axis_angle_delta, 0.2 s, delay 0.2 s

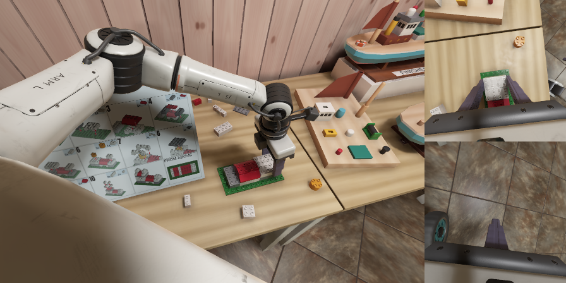R 73 -423 334, 19 -27 -94, -5 -96 26, 0. L 510 6 785, 14 -16 -98, -76 -65 0, 63. Base. Head 25 52. Camera 136 32 1306, 56 26 -79, 42 -91 0

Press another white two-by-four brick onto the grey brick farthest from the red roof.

right position: 0.0 0.0 -0.1; rotation: 0.11 0.99 0.00 0.1
left position: -0.2 0.2 -0.4; rotation: 0.38 0.79 0.48 0.5; gripper: 7.8
base: 0.0 0.0 0.0
